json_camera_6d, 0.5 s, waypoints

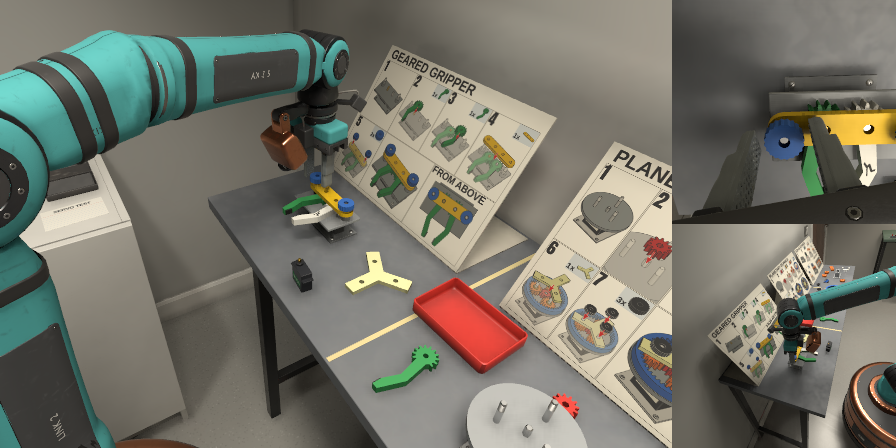R -36 -95 911, -3 79 61, 69 46 -56, 40. Camera 568, 3 -79 -61
{"arm": {"position": [-0.036, -0.095, 0.911], "rotation": [0.722, -0.403, 0.563, 0.691, 0.456, -0.561], "gripper": 0.040}}

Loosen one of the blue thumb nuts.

{"arm": {"position": [-0.036, -0.095, 0.912], "rotation": [0.976, -0.107, 0.192, 0.217, 0.597, -0.773], "gripper": 0.040}}
